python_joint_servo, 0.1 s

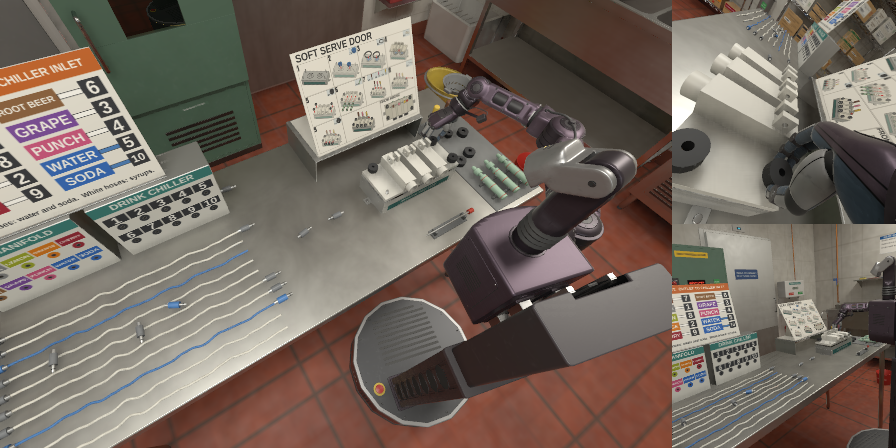R joints 88 40 -90 69 121 -69 -63, 562 -143 924, 0 0 -100, 8 100 0, 23, tips 12 22 104, 21 58 105, 5 58 104, -8 34 51, -17 33 46. Torso joints 610. Base. Camera -108 435 1703, 48 -18 -86, -29 -96 4
arm.servo_j([1.530, 0.703, -1.563, 1.207, 2.117, -1.211, -1.103])
arm.gripper.move(0.023)
arm.move_thumb(0.012, 0.022, 0.104)
arm.move_index(0.021, 0.058, 0.105)
arm.move_middle(0.005, 0.058, 0.104)
arm.move_ring(-0.008, 0.034, 0.051)
arm.move_little(-0.017, 0.033, 0.046)
torso.move(0.610)
base.move(0.000, 0.000, 0.000)

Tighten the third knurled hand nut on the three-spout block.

arm.servo_j([1.556, 0.776, -1.609, 1.369, 2.010, -1.036, -0.787])
arm.gripper.move(0.008)
arm.move_thumb(0.016, 0.050, 0.092)
arm.move_index(0.019, 0.043, 0.100)
arm.move_middle(0.005, 0.046, 0.099)
arm.move_ring(-0.009, 0.034, 0.049)
arm.move_little(-0.017, 0.033, 0.045)
